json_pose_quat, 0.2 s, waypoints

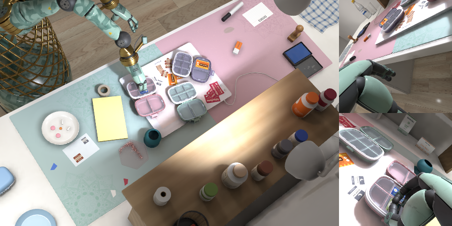R 546 -254 26, 15 10 -98, 56 -83 0, 0, tips 15 32 90, 16 47 92, 5 36 62. L 427 -19 23, 0 0 -100, -100 0 0, 81, tips 13 10 103, 18 -89 104, 3 -89 105. Camera 534 -1010 1363, 9 44 -89, 97 15 17
{"right": {"position": [0.546, -0.254, 0.026], "rotation": [0.025, -0.953, -0.289, -0.087], "gripper": 0.000, "thumb": [0.015, 0.032, 0.090], "index": [0.016, 0.047, 0.092], "middle": [0.005, 0.036, 0.062]}, "left": {"position": [0.427, -0.019, 0.023], "rotation": [0.000, 0.707, -0.707, -0.001], "gripper": 0.081, "thumb": [0.013, 0.010, 0.103], "index": [0.018, -0.089, 0.104], "middle": [0.003, -0.089, 0.105]}}

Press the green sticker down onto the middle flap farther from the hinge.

{"right": {"position": [0.546, -0.254, 0.041], "rotation": [0.027, -0.953, -0.289, -0.085], "thumb": [0.014, 0.030, 0.091], "index": [0.015, 0.049, 0.092], "middle": [0.005, 0.036, 0.063]}, "left": {"position": [0.428, -0.019, 0.023]}}
